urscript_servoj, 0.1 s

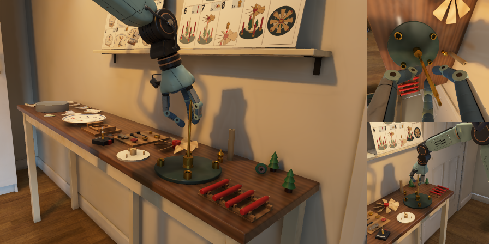R joints 6 6 100 -10 43 30, 518 -91 148, 31 -18 -93, 81 -47 36, 25, tips 0 -22 146, 18 9 146, -16 10 146. Torso joints 124. Base. Camera -22 -582 305, 71 67 -22, 69 -72 4
servoj([0.1111, 0.1131, 1.7437, -0.1769, 0.7441, 0.5285])
rq_move(211)
set_thumb([0.000, -0.022, 0.146])
set_index([0.018, 0.009, 0.146])
set_middle([-0.016, 0.010, 0.146])
set_torso([0.124])
set_base([0.000, 0.000, 0.0000])

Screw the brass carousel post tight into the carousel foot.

servoj([0.0875, 0.1066, 1.8858, -0.3375, 0.5307, 0.6939])
rq_move(182)
set_thumb([0.000, -0.028, 0.146])
set_index([0.024, 0.013, 0.146])
set_middle([-0.026, 0.015, 0.145])
set_base([0.000, 0.000, -0.0002])
